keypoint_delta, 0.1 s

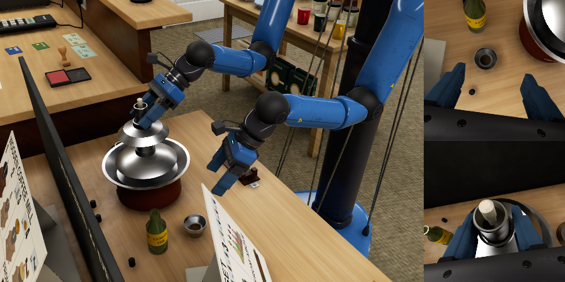R -180 514 849, -69 61 -39, -49 0 87, 48. L 16 604 718, -54 84 -7, -13 0 99, 80. Base. Camera 769, 0 57 82, 100 -1 0

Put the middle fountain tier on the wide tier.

R500521501495501508505501490 L500500500 B500500500
